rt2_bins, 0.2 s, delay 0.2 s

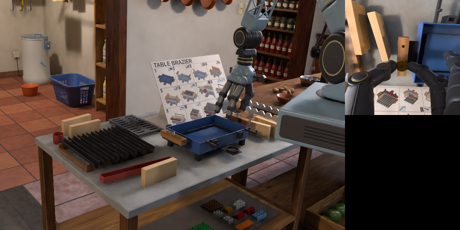R 485 -305 125, 0 1 -100, 28 96 1, 21, tips 0 -24 175, 30 95 176, 0 20 178, -30 95 177. Base. Camera -73 1109 599, 49 -80 -33, -84 -54 5

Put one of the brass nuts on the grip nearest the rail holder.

0 128 128 126 126 127 128 244 128 128 128 128 128 128 128 128 128 128 128 128 128 128 128
